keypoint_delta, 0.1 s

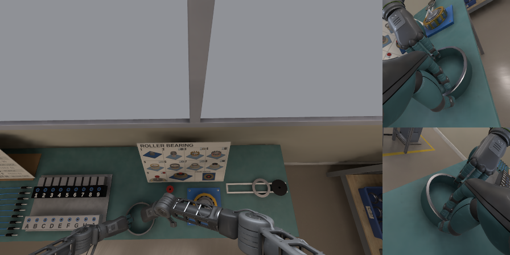R -192 966 -95, 0 100 0, -94 0 -35, 9, tips 16 35 125, 21 60 126, 4 58 126, -13 60 122. L -323 964 -144, 0 100 0, -94 0 -35, 14, tips 15 -31 124, 21 -59 126, 4 -61 125, -13 -60 122. Base. Head 0 69. Camera 1001, 0 93 36, 100 0 0

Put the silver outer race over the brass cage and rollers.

R500502500493500498507500502t499501500i500495500m500494500r500495500 L500502500507501502493501497t500498500i500506500m500505500r500505500 B500500500
